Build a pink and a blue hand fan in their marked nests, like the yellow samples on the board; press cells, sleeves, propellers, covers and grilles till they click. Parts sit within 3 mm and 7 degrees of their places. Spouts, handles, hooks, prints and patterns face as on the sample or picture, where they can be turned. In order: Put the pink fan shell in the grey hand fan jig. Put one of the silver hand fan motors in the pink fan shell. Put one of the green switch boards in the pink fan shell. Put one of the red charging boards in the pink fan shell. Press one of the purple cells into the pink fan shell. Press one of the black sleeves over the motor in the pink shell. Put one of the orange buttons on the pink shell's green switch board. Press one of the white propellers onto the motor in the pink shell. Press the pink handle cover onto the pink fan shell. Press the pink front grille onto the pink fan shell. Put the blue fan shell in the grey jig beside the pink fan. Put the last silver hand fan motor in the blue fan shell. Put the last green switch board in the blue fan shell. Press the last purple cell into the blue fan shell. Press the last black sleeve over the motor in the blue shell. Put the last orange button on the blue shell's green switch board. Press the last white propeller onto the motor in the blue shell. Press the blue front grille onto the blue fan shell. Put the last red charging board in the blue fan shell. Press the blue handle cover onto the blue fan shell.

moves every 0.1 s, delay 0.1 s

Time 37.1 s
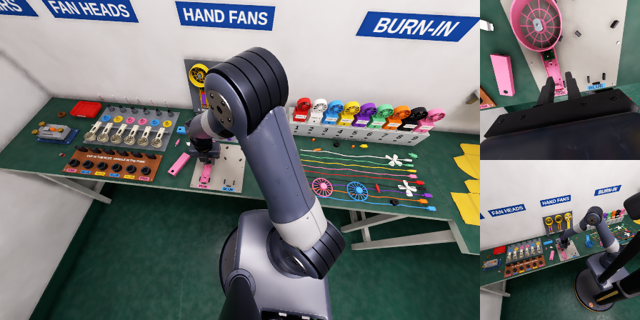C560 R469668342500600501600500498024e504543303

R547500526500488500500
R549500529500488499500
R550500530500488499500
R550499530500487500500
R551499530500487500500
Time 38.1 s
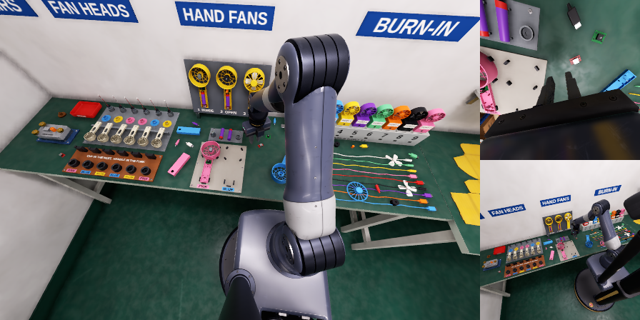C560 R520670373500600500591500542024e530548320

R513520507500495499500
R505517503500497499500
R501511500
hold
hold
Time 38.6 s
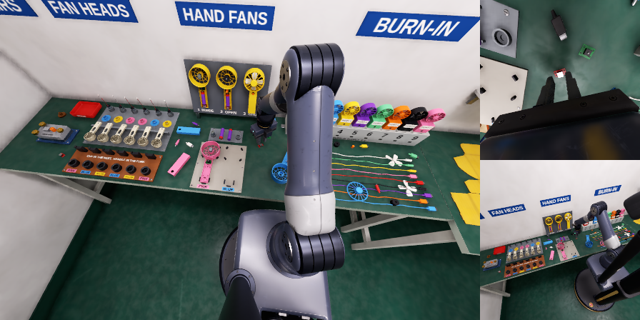C560 R525679376500600500588500548024e531553325

hold
hold
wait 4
R500507500500499500500
R500513500500498500500
R501514500
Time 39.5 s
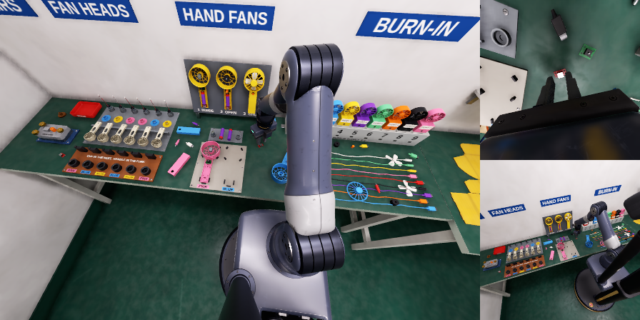C560 R524681376500600500587500549024e531555327

R501511500
R501506499
hold
hold
R500499499501500501485
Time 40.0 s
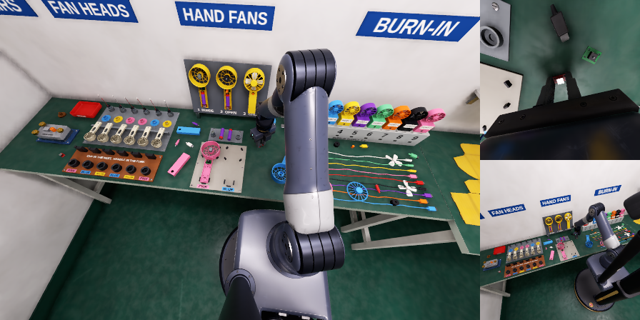C560 R525685376500600500587500550024e531557328

hold
R501499499500500500500
hold
hold
hold
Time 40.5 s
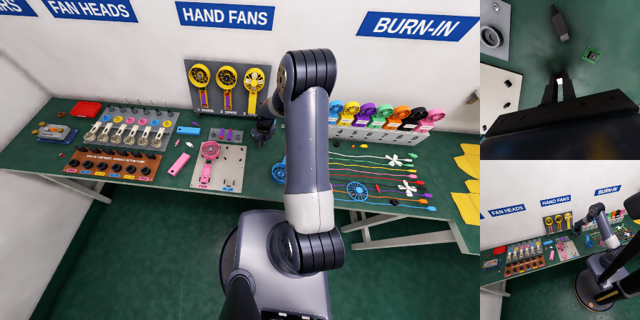C560 R525685376500600500587500550012e531557328

R500491500
R499482499
R496472496500502500500
R492466492500505500500
R484467486500507500500
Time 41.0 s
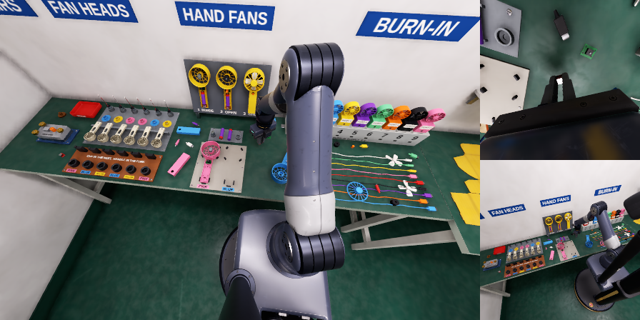C560 R522672374500600501589499545012e531550322

R475476480500508500500
R463485472500510500500
R456494467500511500500
R451498463500512501500
R451499462499512501500
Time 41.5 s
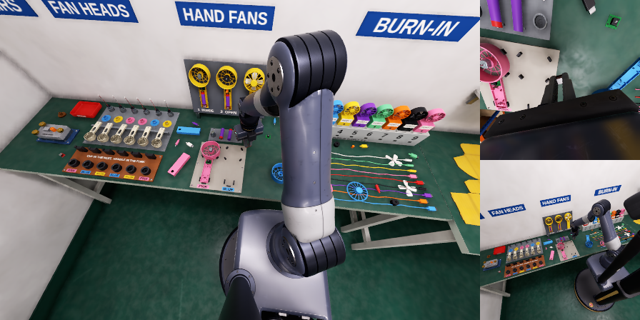C560 R502667360500600501596499529012e520542310

R450499462499513501500
R449500462500513500500
R450500461500513500500
R451500462500513501500
R453502465500512501500
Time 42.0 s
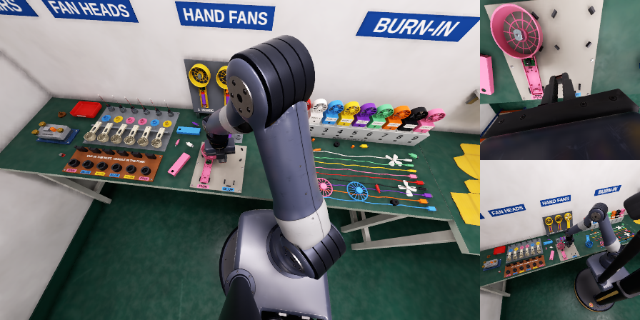C560 R474667339501600501600499505012e506540300

R457506467500511501500
R467513475500509501500
R478520483499508501500
R489520492499505501500
R497517497500502500500
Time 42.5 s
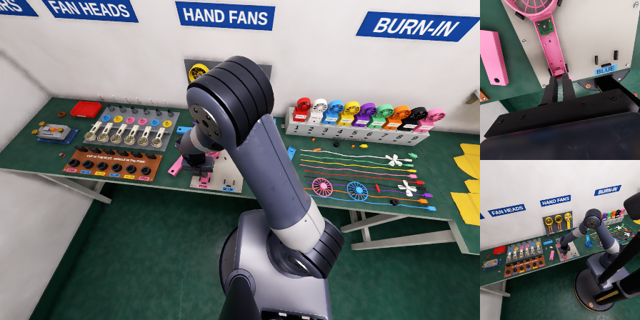C560 R458675327500600500599500489012e494546297

R501509500500501500500
hold
hold
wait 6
R501500499
R501503500
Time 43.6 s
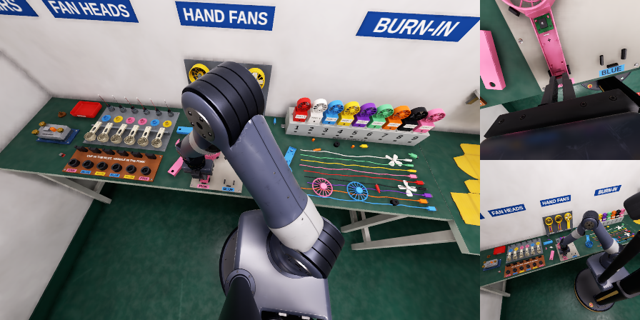C560 R458677328500600500599500488012e493547298

R501504500
R501504500
R501504499
R501504500
R500503500
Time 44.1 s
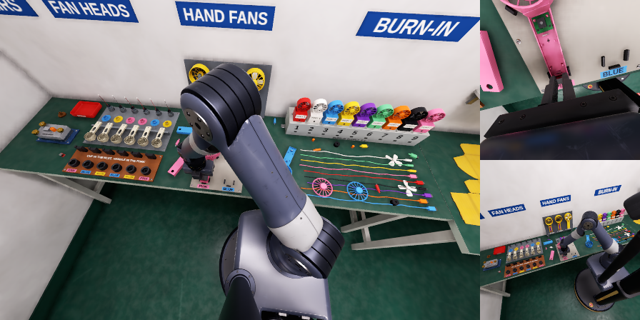C560 R458680328500600500599500488012e492549299

R500503500
R501504499
R501504499
R501503499
hold
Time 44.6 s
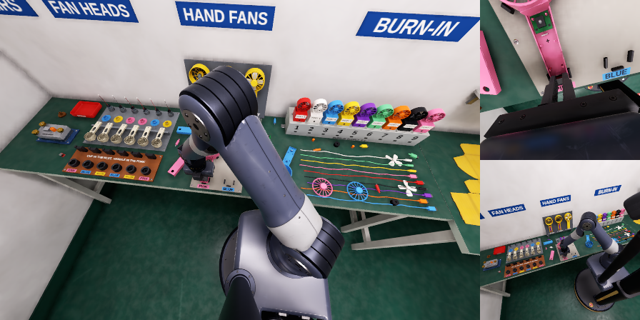C560 R458682328500600500599500488012e491550300

hold
R501500500
hold
hold
hold
R501499500
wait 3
R500500499500500500510
R501500499500500500507
hold
hold
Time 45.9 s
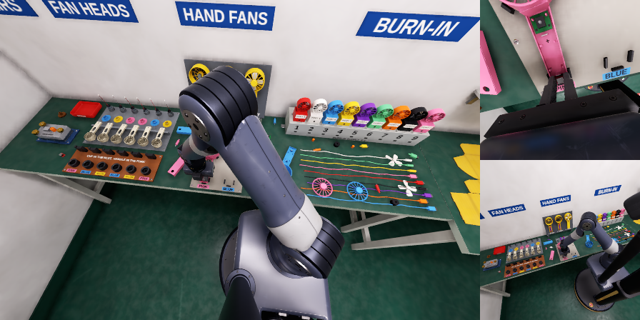C560 R458681328500600500599500488019e491550300

R500498500
R500494500
R501487501501500501500
R503478506
R504473513500500500510
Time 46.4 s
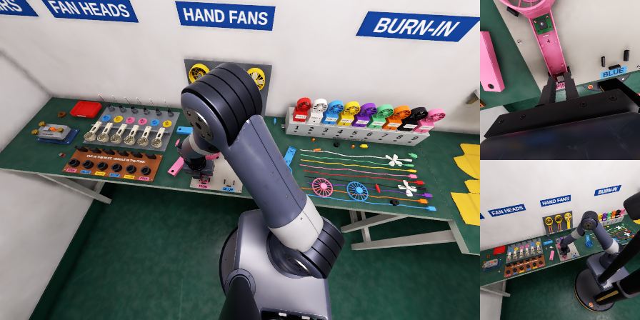C560 R459674330500600501599500488019e494546298

R507476524
R510482535
R512491545
R514497553
R515500556
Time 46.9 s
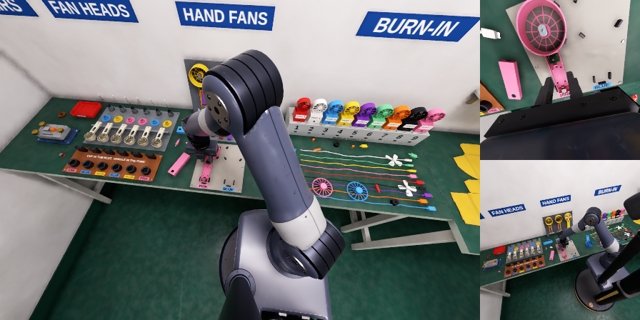C560 R464668350500600500599500488029e501547306

R515500556
R515500556
R515500556
R514501552
R513503547
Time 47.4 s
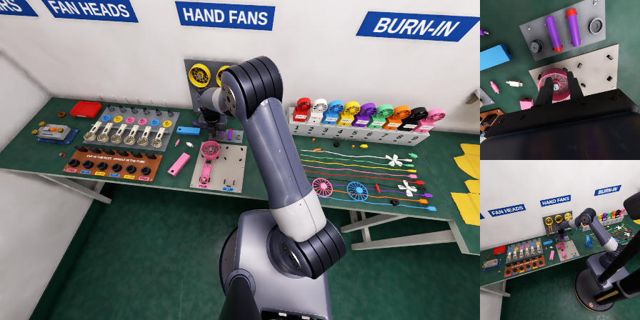C560 R472669380500600500599500488029e505559321

R510509537
R507513525
R504514512
R502513504
R500507500
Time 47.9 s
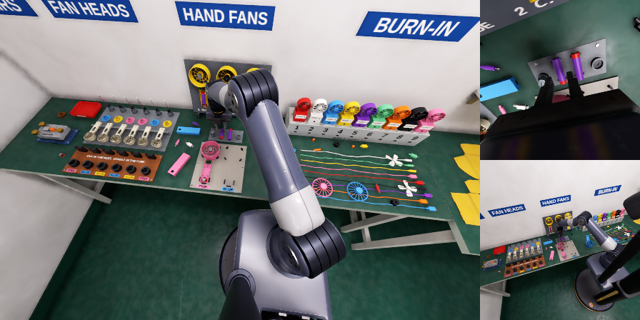C560 R475675393500600500599500488029e506569329

R500502499
hold
hold
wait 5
R501504499
R501509499
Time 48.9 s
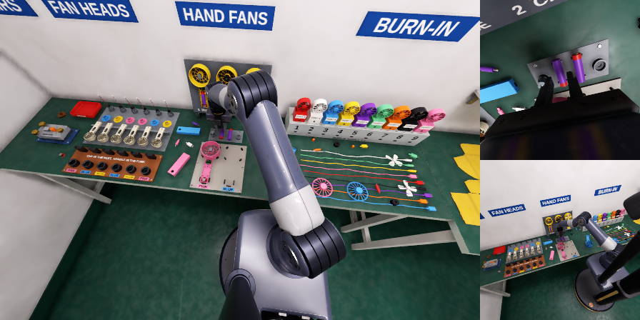C560 R475676393500600501599500488029e505570330

R501512499
R500512499
R500511499
R501508499
R501503499
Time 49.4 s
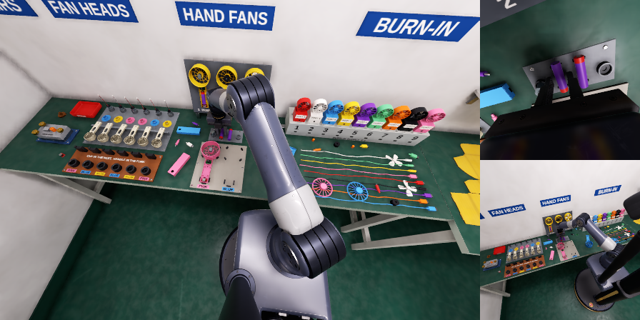C560 R475683393500600500599500488029e505574331

hold
hold
R501499499500500500483
hold
hold
hold
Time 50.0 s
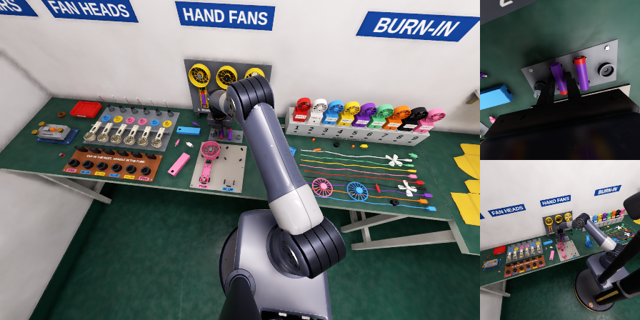C560 R475683393500600500599500488018e505574331

hold
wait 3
R500491499
R500483499500499500500
R500475497500493500500
R500471494500486500500
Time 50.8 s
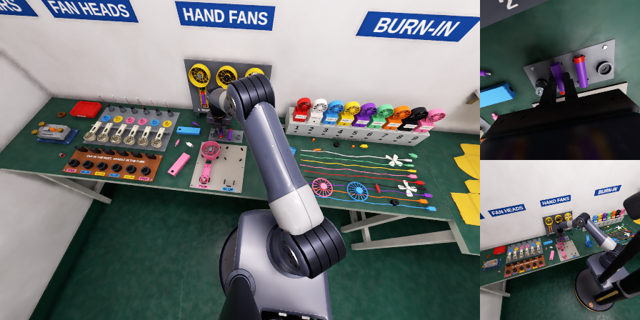C560 R475679392500600500599500490017e505570330

R498473490500477500500
R497480486500471500500
R496485482500468500500
R495488479500466500500
R495492477499467500500
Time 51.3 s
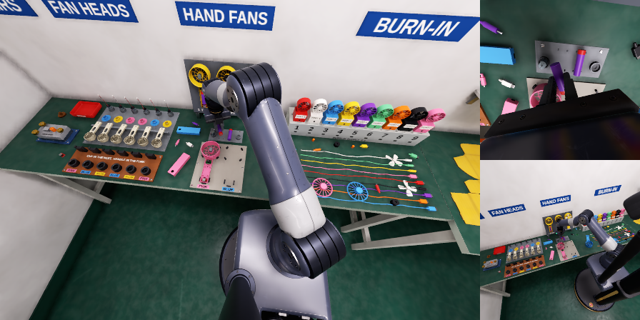C560 R473668386500600501592500539017e505560323

R495495476499467500500
R494498476500467500500
R494499476500467500500
R494499476500466500500
R494499476500466501500
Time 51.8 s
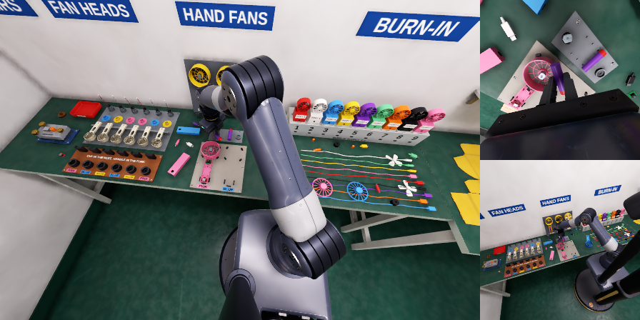C560 R469666373500600500551500586017e504554316

R495499476500466500500
R495499476500467500500
R494498475499466500500
R494498476499467500500
R494499476500467500500
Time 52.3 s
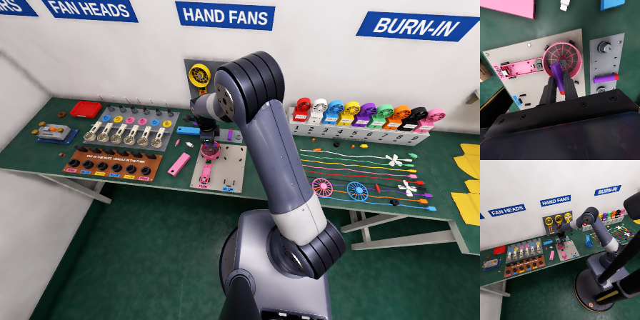C560 R466666360500600500490500599017e502549310

R495499476500466501500
R495500477500467501500
R495501477500467500500
R495503477500467500500
R495505477500467500500
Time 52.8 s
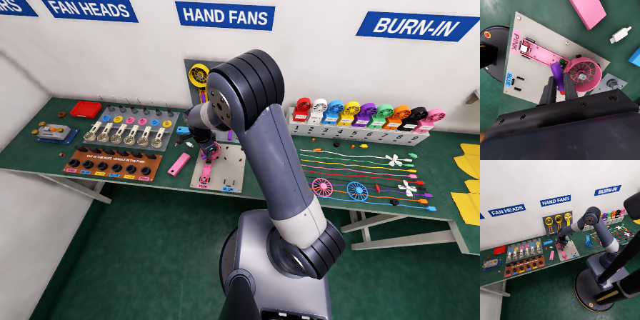C560 R462667348500600500432500574017e500546304

R495509480500467500500
R496512483500468500500
R498514488500473500500
R499514493500478500500
R500514497500484500500
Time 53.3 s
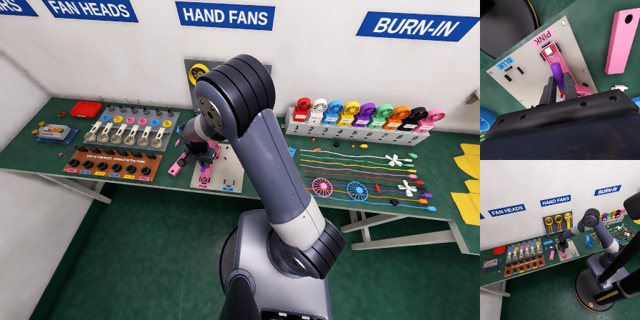C560 R460673339500600500403500525017e496548303

R501512499500490501500
R501507499
R501502499500499500500
hold
hold
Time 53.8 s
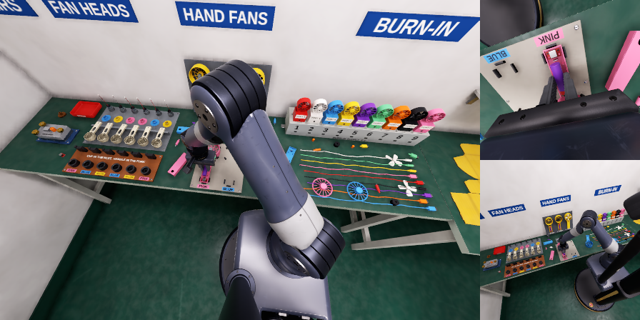C560 R460678338500600500401500512017e494550304

hold
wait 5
R500501500
R500503500500501500500
R500505500
R500505500
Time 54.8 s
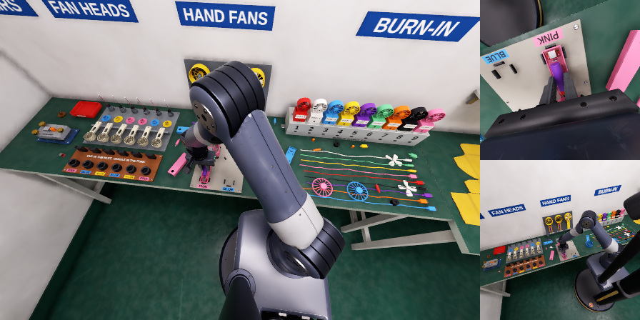C560 R460679338500600500401500513017e494551305

R501504499
R501504499
R501504499
R501505500
R501506500
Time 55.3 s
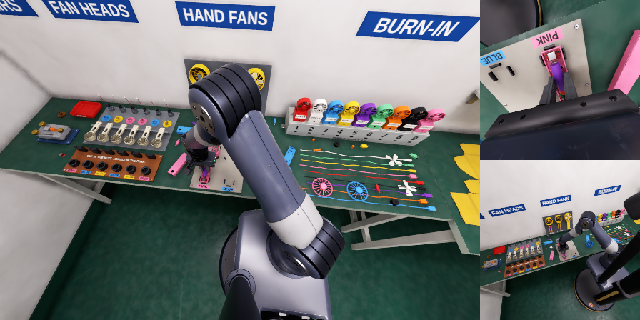C560 R459681338500600500401500513017e492552306

R501507500
R501506500
hold
hold
R501502500
R501500499500500500510
R501500499500500500507
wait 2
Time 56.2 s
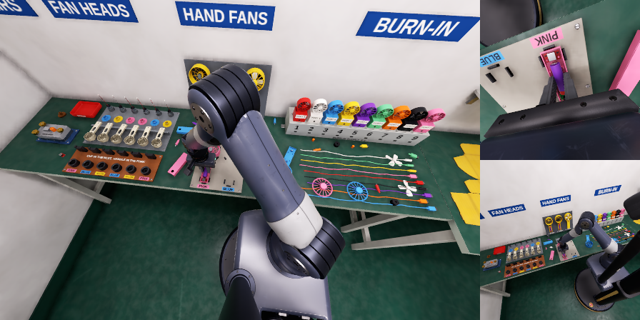C560 R459682338500600500401500513017e492553306

hold
R500500500
R500498500
R500492500
R502484500500502500500
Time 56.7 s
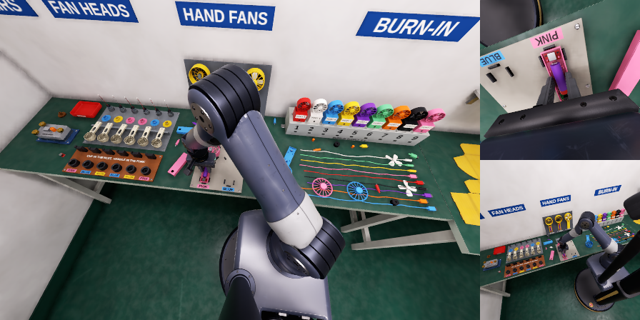C560 R459681338500600500401500513024e493552305

R508476498500505500500
R515471497500509500513
R529475495500514500500
R542483492500519500500
R552491490500523500500
